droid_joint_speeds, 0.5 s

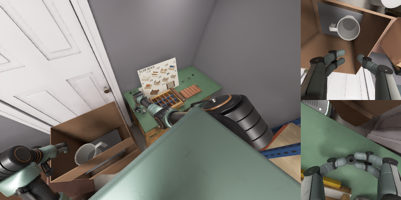R joints 27 4 45 4 -71 -25, 542 -276 852, 2 1 -100, 93 37 2, 14, tips 0 -17 128, 12 15 131, -12 14 130. L joints 5 1 129 1 -114 -88, 457 242 1142, 34 0 -94, -2 100 0, 28, tips 0 23 145, 12 -22 146, -12 -22 146. Torso joints 933. Base. Camera 112 -47 1685, 46 -38 -80, -63 -77 0

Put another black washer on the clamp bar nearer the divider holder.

[-0.16, 0.03, 0.73, 0.02, -0.56, 0.04, 1.00, 0.000, 0.000, 0.000, 0.000, 0.000, 0.000, 0.000, 0.000, 0.000, 0.00, 0.00, 0.00, 0.00, 0.00, 0.00, 0.78, 0.000, 0.000, 0.000, 0.000, 0.000, 0.000, 0.000, 0.000, 0.000, 0.000, 0.000, 0.000, 0.000]
